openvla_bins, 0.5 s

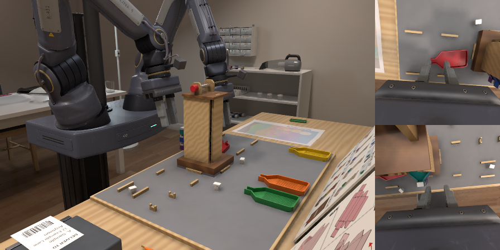R -51 -11 838, 21 97 12, -60 23 -77, 29. L 121 -9 982, 18 97 15, -58 23 -78, 29. Base. Camera 354, -1 -96 -28

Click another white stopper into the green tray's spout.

89 164 65 133 148 139 66 128 128 128 128 128 128 66 128 128 128
